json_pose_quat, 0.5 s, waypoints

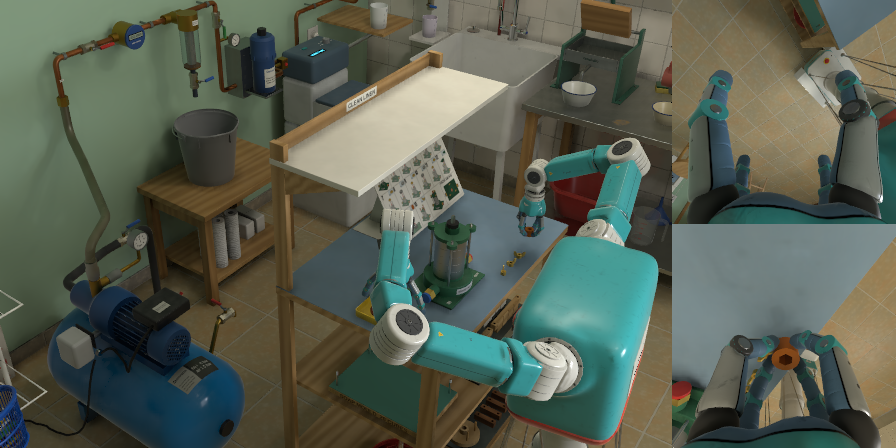R 304 -630 71, 0 -1 -100, -92 40 -1, 21, tips 0 -16 123, 18 0 123, 0 19 123, -17 0 123. L 416 179 312, 0 0 -100, 0 -100 0, 126, tips 0 73 123, 73 0 123, 0 -73 123, -73 0 123. Base. Camera -155 1532 1486, 39 -74 -55, -88 -47 0
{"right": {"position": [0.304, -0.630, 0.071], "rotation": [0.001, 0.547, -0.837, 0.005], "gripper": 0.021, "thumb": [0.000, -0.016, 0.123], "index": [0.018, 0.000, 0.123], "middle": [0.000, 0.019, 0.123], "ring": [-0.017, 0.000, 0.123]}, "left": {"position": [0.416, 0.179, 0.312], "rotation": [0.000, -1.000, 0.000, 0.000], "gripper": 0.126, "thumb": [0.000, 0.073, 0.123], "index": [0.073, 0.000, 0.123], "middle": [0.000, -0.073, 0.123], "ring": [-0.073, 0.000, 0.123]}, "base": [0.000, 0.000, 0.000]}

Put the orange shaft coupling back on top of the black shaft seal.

{"right": {"position": [0.360, -0.522, 0.227], "rotation": [-0.003, 0.562, -0.827, 0.005], "gripper": 0.006, "thumb": [0.000, -0.007, 0.119], "index": [0.006, 0.000, 0.117], "middle": [0.000, 0.006, 0.117], "ring": [-0.003, 0.000, 0.117]}, "left": {"position": [0.417, 0.179, 0.312]}}
